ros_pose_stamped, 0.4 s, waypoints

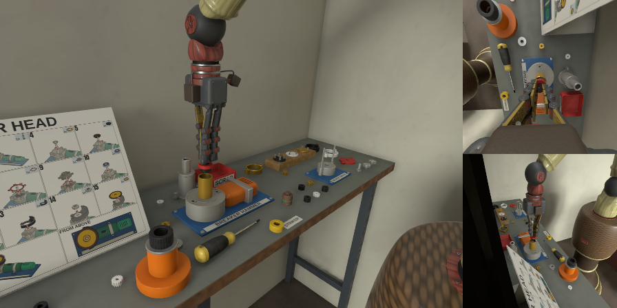R 595 -110 166, 0 0 -100, 96 -27 0, 11. Camera 212 401 411, 49 -80 -36, -85 -53 3
pose: {position: {x: 0.5955, y: -0.1098, z: 0.1662}, orientation: {x: -0.796, y: -0.605, z: 0.000, w: 0.001}}
gripper: {position: 0.0113}

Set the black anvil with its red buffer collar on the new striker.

pose: {position: {x: 0.5964, y: -0.1102, z: 0.1567}, orientation: {x: -0.796, y: -0.605, z: 0.000, w: 0.001}}
gripper: {position: 0.0001}
